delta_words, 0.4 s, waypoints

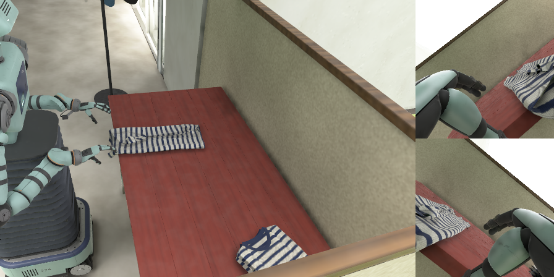R -326 962 977, 56 73 39, 70 -67 25, 80, tips 13 -7 104, 17 85 105, 4 86 105. L -415 963 1251, 68 74 -2, -73 66 -17, 79, tips 12 6 104, 18 -85 105, 3 -85 105. Base. Camera 1818, 7 64 77, 99 -11 0

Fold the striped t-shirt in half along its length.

R left 6 down 43 away 15 tipaway 13 ccw 6 tipright 21 close 1t500500500i500500500m500500500 L right 7 down 43 near 3 cw 6 tipright 25 open 1t500500500i500500500m500499500 B500500500
